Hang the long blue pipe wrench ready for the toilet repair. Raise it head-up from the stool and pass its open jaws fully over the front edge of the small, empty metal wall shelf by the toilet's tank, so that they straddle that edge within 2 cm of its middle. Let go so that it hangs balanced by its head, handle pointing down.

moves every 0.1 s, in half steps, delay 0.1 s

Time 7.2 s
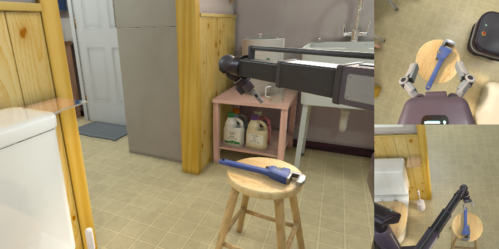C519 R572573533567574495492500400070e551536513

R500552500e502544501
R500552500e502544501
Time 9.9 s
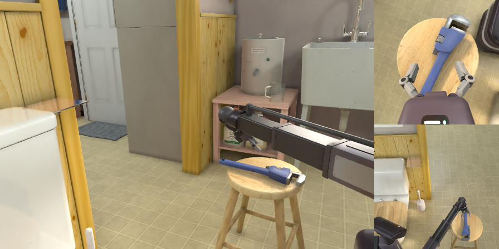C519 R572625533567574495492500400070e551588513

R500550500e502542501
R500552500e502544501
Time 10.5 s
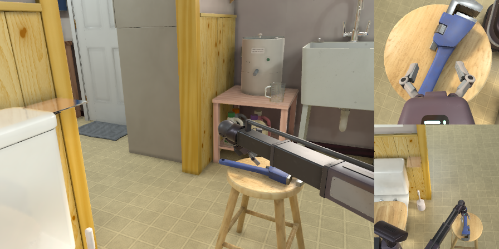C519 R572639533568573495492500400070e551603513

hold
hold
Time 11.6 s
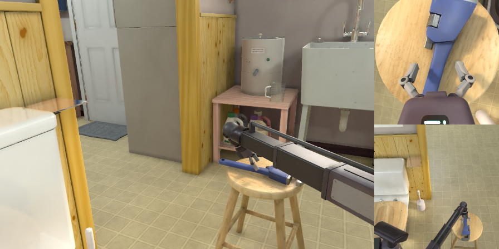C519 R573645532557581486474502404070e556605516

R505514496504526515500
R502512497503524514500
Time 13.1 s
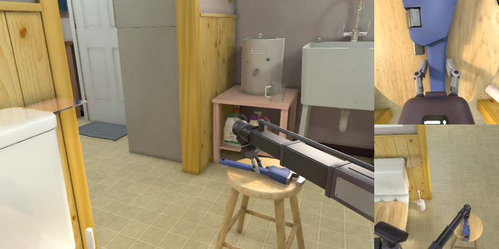C519 R574649531539589476447500415034e565605519

hold
hold
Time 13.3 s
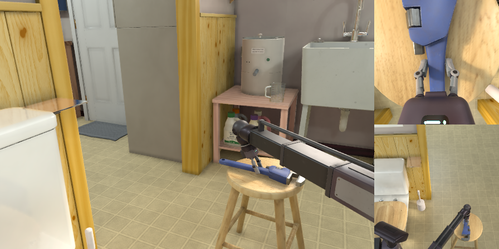C519 R574649531539589476448500415034e565605519

hold
R500496500
R500486500e501486503
R500470500e501472503
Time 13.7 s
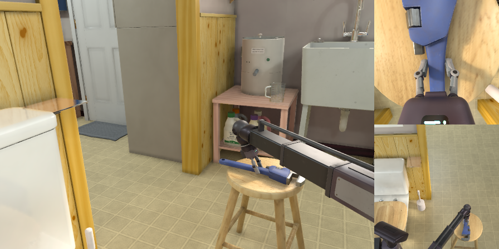C519 R574649531538589476448500415034e565605519

R500454500498500499500e497460505
R499440502e493456507
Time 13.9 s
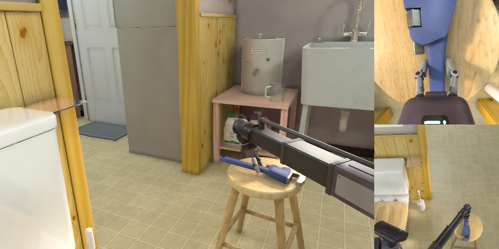C519 R574646531538589477447500415034e565602519

R499434502e490454508
R500438500e494456506
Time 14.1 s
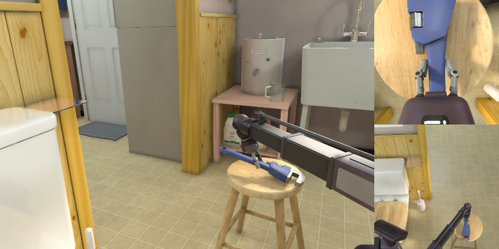C519 R574641531539589476447500415034e565597520

R500440500e497456501
R498442499e497458501
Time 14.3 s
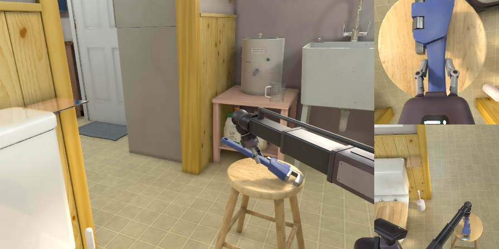C519 R574635531540588475447500415034e565592520

R498442499e497456501
R501440498e496456502
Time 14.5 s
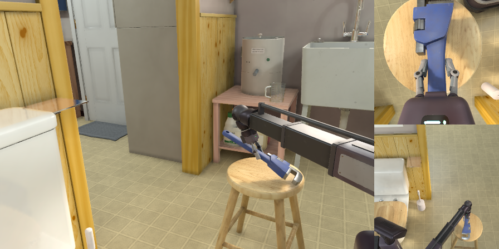C519 R574631531540588475448500415034e565587520

R500442500e498456503
R500452500500500500500e500456500
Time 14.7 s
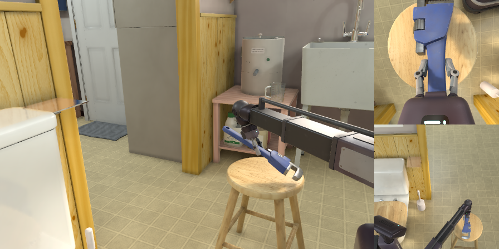C519 R574626531539589475447500415034e565582520

R500468500e504470498
R500486500e501492498
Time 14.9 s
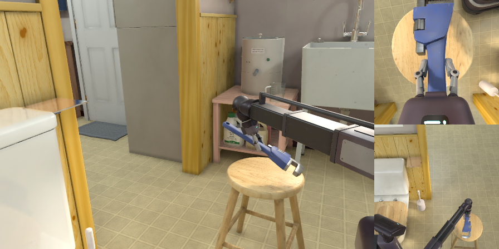C519 R574621531539589476447500415034e565577520

Re500502500
hold
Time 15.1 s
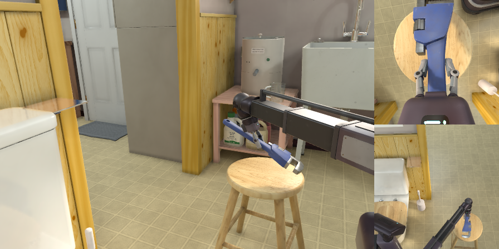C519 R574619531538589476447500415034e565576520

hold
R483498493500506500500
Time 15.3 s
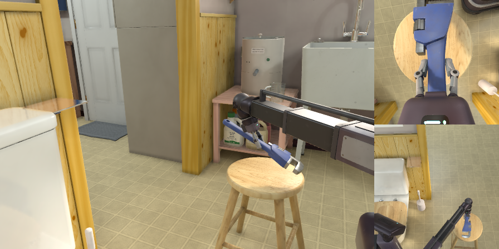C519 R574619531539589476447500415034e565576520

R461500486503514502500
R442502478504520505500
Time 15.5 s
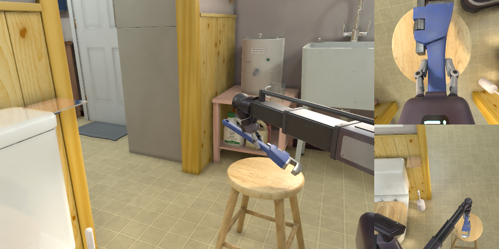C519 R571620530537590475445500417034e565576519

R430504472504526505500
R419504467504530505500
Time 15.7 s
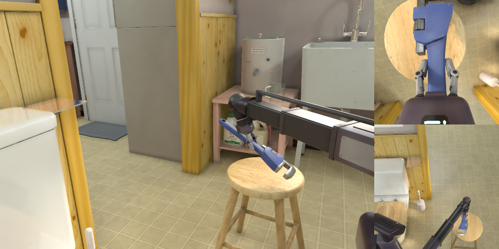C519 R564620528532591474437499422034e561576518

R411502464504532505500
R410500461502534504500
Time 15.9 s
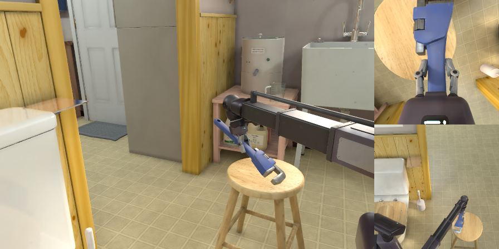C519 R555621524526592472428499430034e556576516

R409500460499536504500
R410498458497536505500
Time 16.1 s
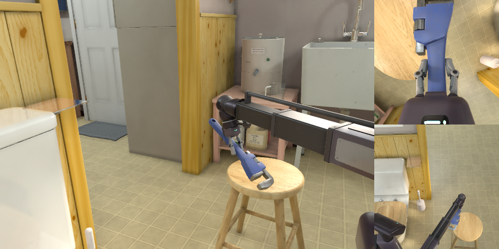C519 R545621520520593470420498441034e550576513

R413496458492534504500
R414492456489532505500
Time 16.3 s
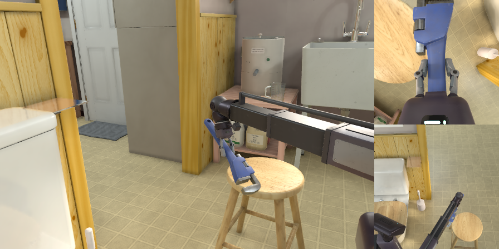C519 R535621515514593466412496452034e544576510

R415490457486532507500
R418486457481532507500
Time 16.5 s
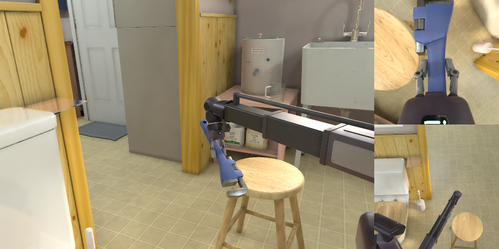C519 R526621510507592461407492464034e538576508

R423482457478530507500
R424478458476526508500
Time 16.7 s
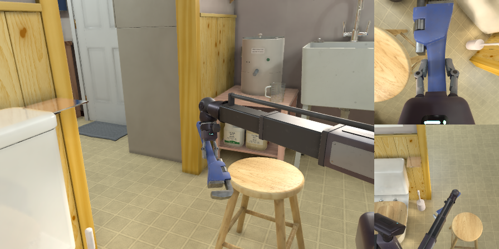C519 R517619506499589455404487477034e533576507

R429474459473524508500
R430470460471522507500
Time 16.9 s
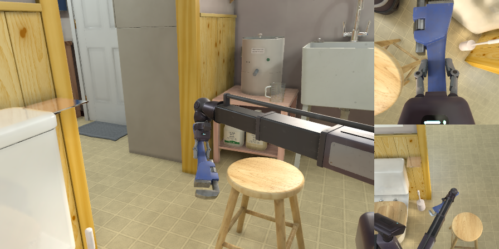C519 R509617501491585448402483488034e529576506

R432466461469520506500
R434462462467518506500
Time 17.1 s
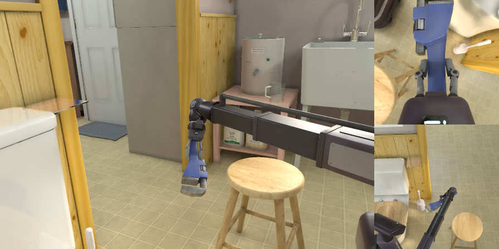C519 R501614497485579440402480498034e525576505

R437458465466516508500
R440454464464514507500
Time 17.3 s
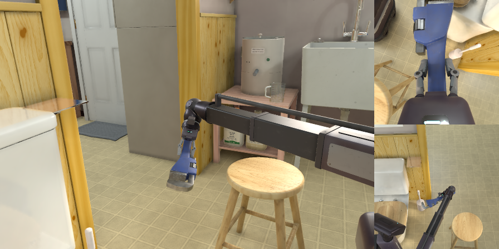C519 R494610493478571433403478508034e521576505

R441452465462514506500
R445448467462512506500
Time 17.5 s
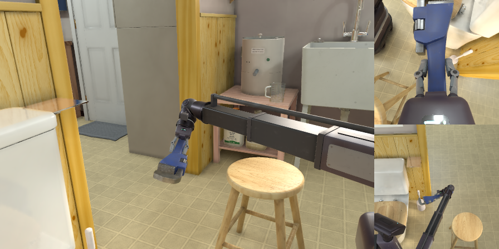C519 R487606489473561426404477516034e517576505

R445446470462508506500
R447442471462506506500
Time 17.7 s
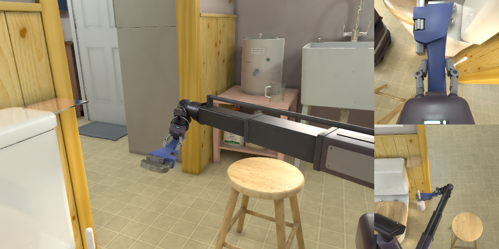C519 R481601485469550419405478523034e514576505

R447440471462506506500
R451438472464506507500
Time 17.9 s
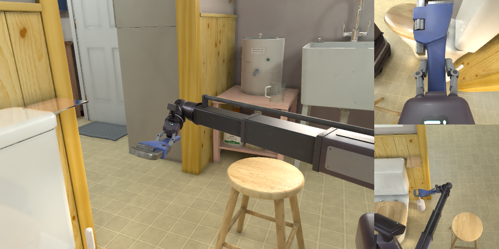C519 R475595482466538414406480528034e509576504

R450436474463504509500
R450436474461502507500
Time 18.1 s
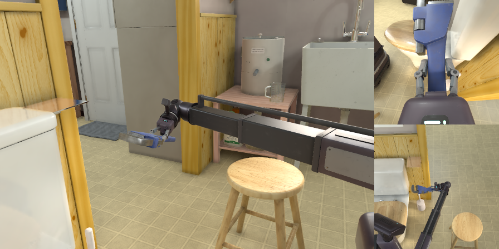C519 R469588479463526411407482533034e505576504

R449436475461502507500
R451434476463502509500
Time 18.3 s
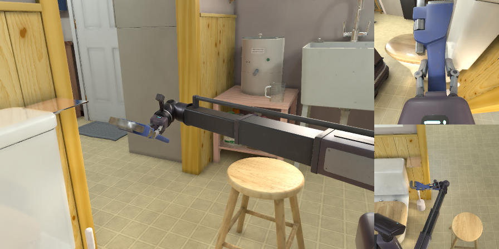C519 R464582476462512408408485536034e501576502

R451432476463502509500
R448432477463502509500
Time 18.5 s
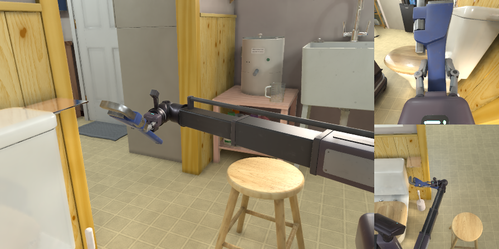C519 R458575473461498408409487539034e496576501

R450434478464502510500
R450434478464500510500
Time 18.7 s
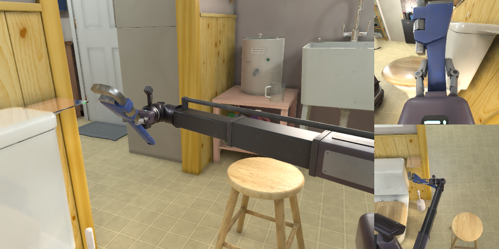C519 R452569471461484409409490541034e491576498

R451434479463500511500
R453438480463500511500
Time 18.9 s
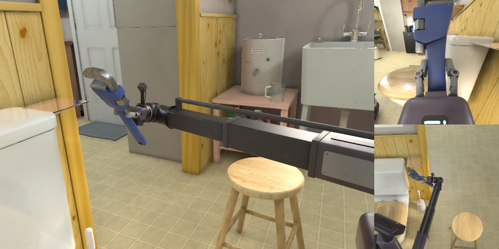C519 R447562468462471412410492542034e486576495

R453440480463500509500
R458448484467500506500
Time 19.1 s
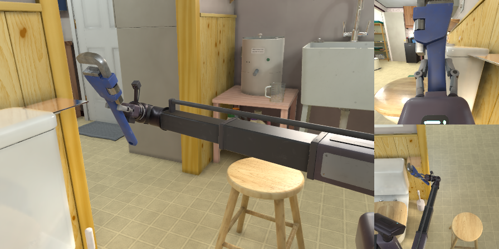C519 R441555466463458417410495543034e480576491

R464454485471500507500
R472462488476500508500
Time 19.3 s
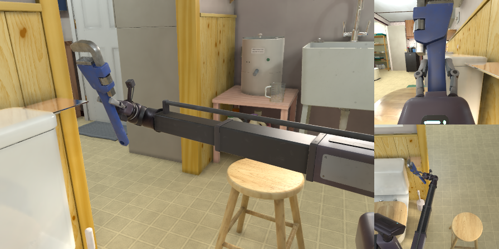C519 R437550465464448423410498543034e475576487

R478470490482500505500
R486480495486500503500
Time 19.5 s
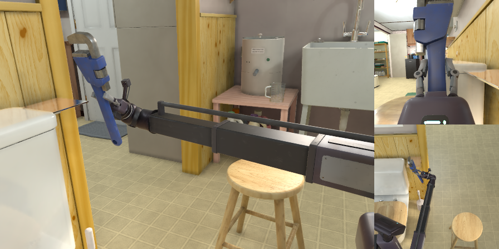C519 R433547463466440428410499543034e471576484

R491486496491500503500
hold
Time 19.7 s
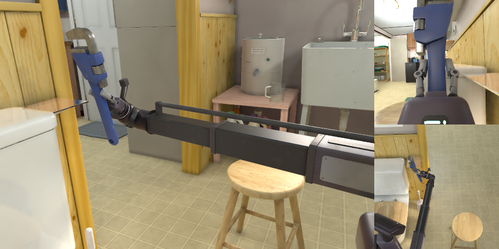C519 R432545463466437430410501543034e469576482

hold
R501496498
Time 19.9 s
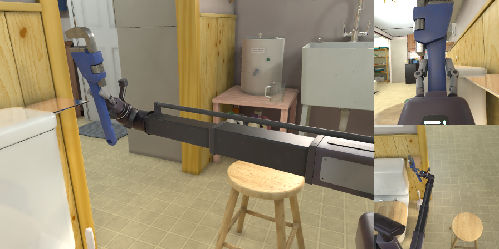C519 R432545463466436431410500543034e468576481

hold
R501498498499500502500
R501502498e498508499
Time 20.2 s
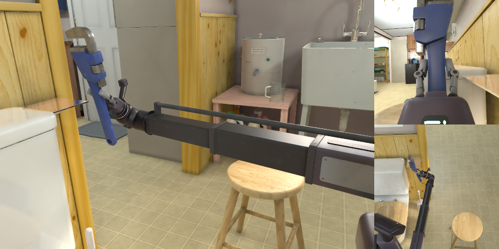C519 R432545463466436431410500543034e468576481

R501512498e498518499
R501524498e498528499
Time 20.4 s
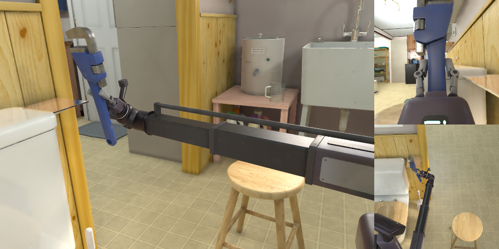C519 R432545463467436431410500543034e468576481

R500536500e500538500
R500546500e499542502
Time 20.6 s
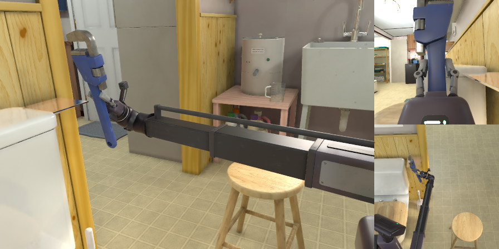C519 R432548463467436431410500543034e468579481

R501554498e501544503
R501550498e502544501
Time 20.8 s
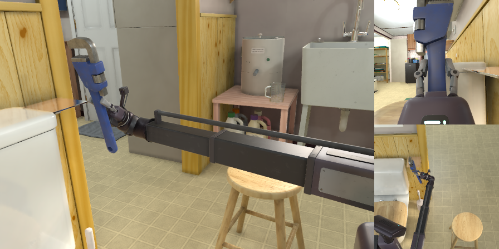C519 R432553463467436431410500543034e468584481

R501548498e500544500
R501546498e498544499
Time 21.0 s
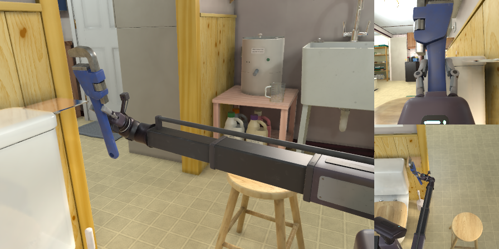C519 R432558463466437430410500543034e469589482

R501546498e498544499
R501548498e498544499
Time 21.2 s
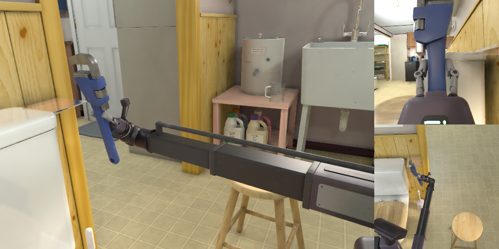C519 R432563463466437430410500543034e469594482

R499548497e498542499
R501546498e498544499
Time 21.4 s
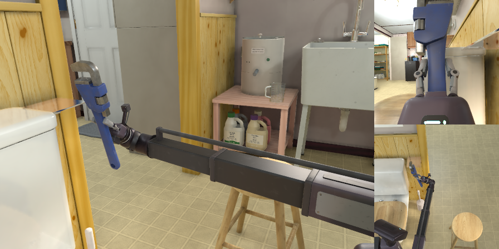C519 R432568463466437430410500543034e469599482

R500548500e497544501
R500548500e499544502
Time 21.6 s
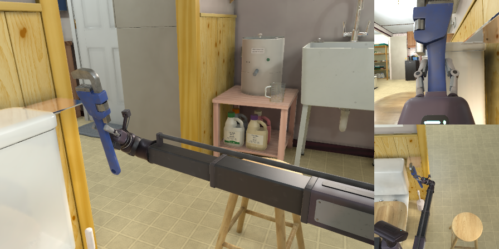C519 R432573463466437430410500543034e469604482

R501548498e498542499
R501546498e498544499
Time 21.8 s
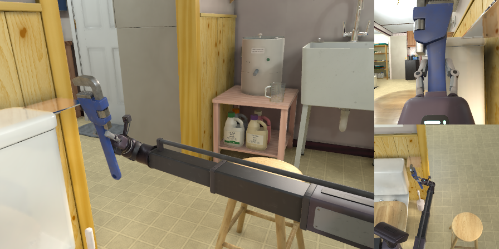C519 R432579463466437430410500543034e468609482

R501546498e498544499
R499548497e498544499
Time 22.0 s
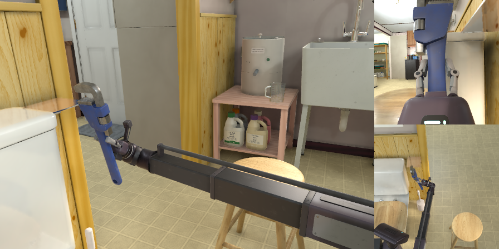C519 R432583463466437430410500543034e469614482

R499542497e497544498
R500532500e496542495
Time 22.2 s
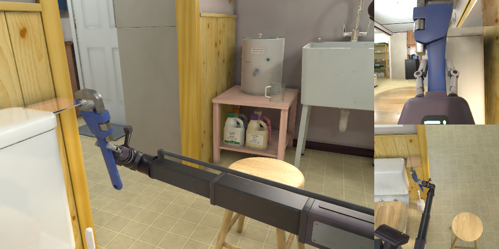C519 R432588463466437430410500543034e469619482

R500520500e497528498
Re500512500
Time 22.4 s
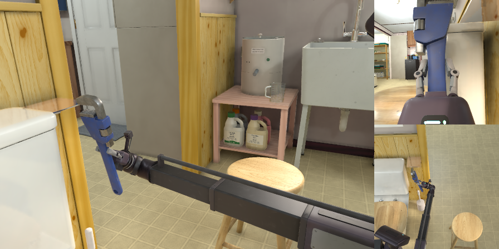C519 R432593463467436431410500543034e468624481

R501498498
hold
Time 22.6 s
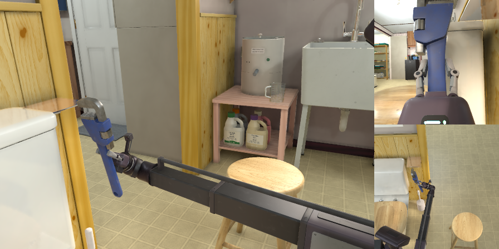C519 R432594463467436431410500543034e468625481

hold
R491496503
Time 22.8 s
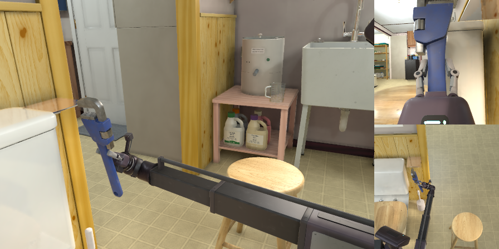C519 R432594463467436431410500543034e468625481

R479496510
R464496517499500502500
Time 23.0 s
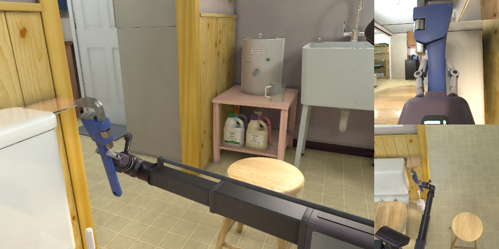C519 R430594464467436431410500543034e468625482

R458494520
R452494521497500501500
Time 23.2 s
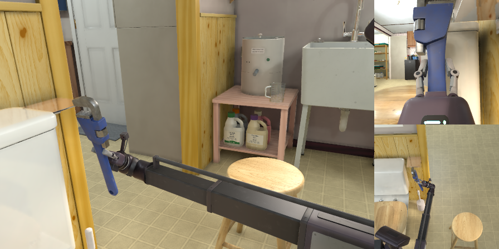C519 R426593466467435431410499543034e464625484

R454496522
R451498522
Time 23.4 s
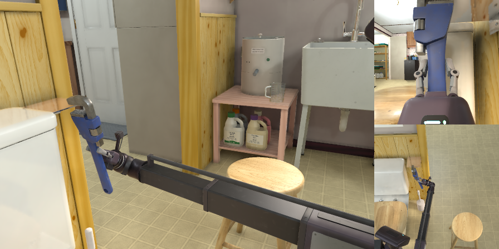C519 R421593468467435431410500543034e459624486

R454498522
R462496517
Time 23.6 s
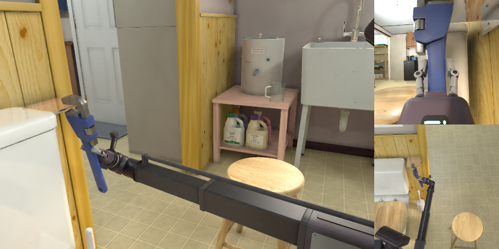C519 R415593471467435432410500543034e453625488

R471496514
R480496508
